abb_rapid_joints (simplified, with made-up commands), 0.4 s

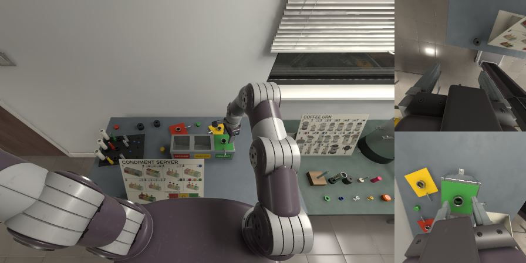R joints -2 63 4 84 0 29 74, 526 -169 959, 1 0 -100, -95 -33 -1, 52. L joints 72 9 42 93 0 37 -72, 172 529 1110, 0 0 -100, 0 -100 0, 94. Torso joints 875. Base. Head 0 55. Camera 12 1 1740, 57 0 -82, 0 -100 0
T_ROB_R: MoveAbsJ [-2.5,62.7,4.3,83.6,-0.3,28.7,73.7], v10, fine, tool0;
T_ROB_R: g_MoveTo 52.2;
T_ROB_L: MoveAbsJ [71.6,8.6,41.7,93.0,0.0,36.7,-71.6], v10, fine, tool0;
T_ROB_L: g_MoveTo 94.0;
Set_torso [875.3];
Set_base [0.0,0.0,0.0];
Set_head [0.1,54.9];

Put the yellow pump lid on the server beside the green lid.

T_ROB_R: MoveAbsJ [-2.5,63.1,4.2,83.1,-0.3,29.1,73.7], v200, fine, tool0;
T_ROB_L: MoveAbsJ [71.3,8.8,41.7,92.9,-0.2,36.8,-71.2], v200, fine, tool0;
Set_base [63.5,17.0,0.0];
Set_head [0.2,55.0];
